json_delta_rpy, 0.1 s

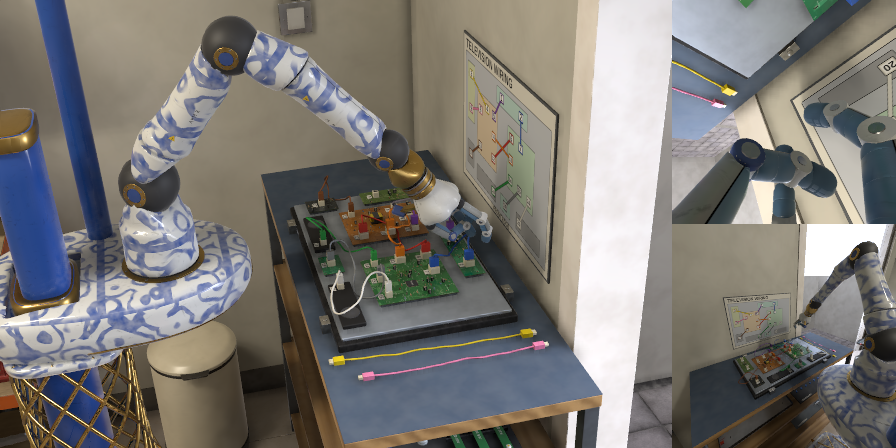R 629 -165 163, 60 -5 -80, 76 34 55, 39, tips 0 30 107, 23 13 146, -23 14 147. Base. Camera 106 -1593 1053, 16 86 -49, 97 -22 -6

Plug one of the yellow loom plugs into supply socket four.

{"arm": {"position": {"x": 5.7, "y": -12.3, "z": -11.2}, "rotation": {"roll": 1.4, "pitch": -0.8, "yaw": -2.2}}}
